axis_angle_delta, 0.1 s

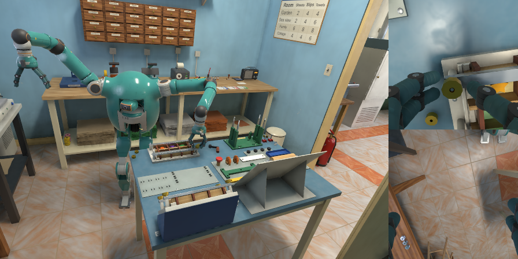R 373 -481 407, 0 0 -100, 0 100 0, 126, tips 0 -75 146, 12 74 147, -12 74 147. L 458 420 75, 0 0 -100, 1 -100 0, 32, tips 0 25 146, 12 -23 147, -12 -24 147. Base. Camera 1650 128 805, -87 19 -45, 17 98 9

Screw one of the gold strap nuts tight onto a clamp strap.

right position: 0.0 0.0 0.0
left position: 0.0 0.1 0.0; rotation: -0.01 -0.02 1.00 27.5; thumb: 0.0 0.1 0.0; index: 0.0 0.0 0.0; middle: 0.0 0.0 0.0
base: 0.0 0.0 0.0
